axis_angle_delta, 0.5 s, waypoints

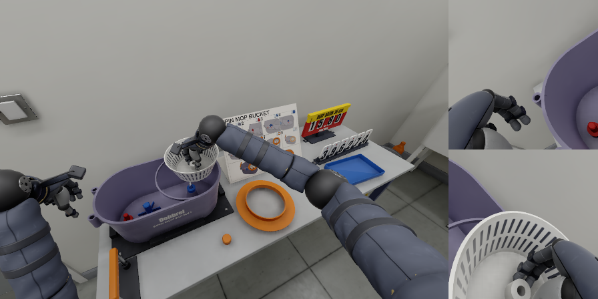R 611 50 210, 0 0 -100, 83 56 0, 22, tips 15 28 125, 24 65 126, 6 64 125, -10 42 56, -22 42 51. L 469 379 222, 0 0 -100, -92 -39 0, 47, tips 15 -16 124, 24 -78 125, 6 -78 125, -10 -40 66, -21 -38 59. Base. Camera 135 -9 674, 76 -8 -65, -11 -99 0

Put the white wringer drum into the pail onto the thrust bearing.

right position: 0.0 2.6 -4.0; rotation: 0.08 -0.09 0.99 4.9; gripper: 0.7; thumb: 0.2 1.7 -0.5; index: -0.2 -1.0 -0.3; middle: -0.1 -0.7 -0.3; ring: 0.0 0.0 0.0; little: 0.0 0.0 0.0
left position: 0.0 0.0 0.0; gripper: 4.7; thumb: 0.0 0.0 0.0; index: 0.0 -0.1 0.0; middle: 0.0 0.0 0.0; ring: 0.0 0.0 0.0; little: 0.1 0.0 0.0
base: 0.0 0.0 0.0
